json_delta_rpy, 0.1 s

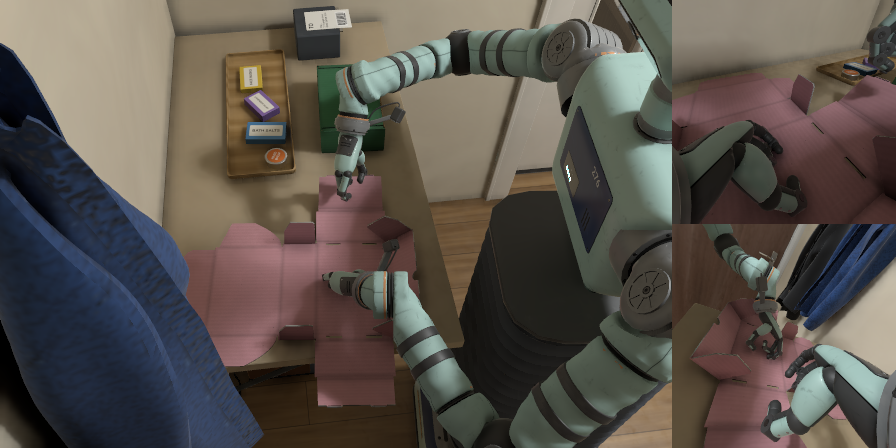R 420 -163 959, -17 17 -97, 49 87 7, 22, tips 13 15 91, 14 63 92, 6 37 61. L 427 -29 867, -22 -62 -75, -97 9 21, 21, tips 14 -16 91, 14 -63 91, 6 -36 62. Base. Camera 457 596 1881, 0 -59 -80, -100 1 -1

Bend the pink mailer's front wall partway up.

{"right": {"position": {"x": 2.4, "y": -11.4, "z": -3.0}, "rotation": {"roll": 0.9, "pitch": 0.0, "yaw": -5.9}, "grip": 0.28}, "left": {"position": {"x": 0.1, "y": -1.3, "z": 0.1}, "rotation": {"roll": -0.1, "pitch": -0.2, "yaw": 2.4}, "grip": 0.32}}
